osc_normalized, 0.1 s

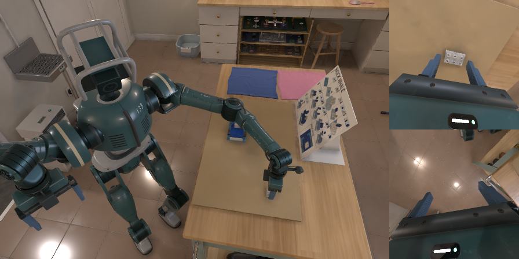R 339 -340 378, 0 0 -100, 0 100 0, 110. L 605 315 37, -1 0 -100, 58 -81 -1, 62. Base. Camera 854 -283 1008, -54 45 -71, 68 73 -5

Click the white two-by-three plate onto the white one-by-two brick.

[0.000, 0.000, 0.000, 0.000, 0.000, 0.000, -1.00, 0.000, 0.000, -0.019, 0.000, 0.000, 0.000, -0.12, 0.000, 0.000, 0.000]
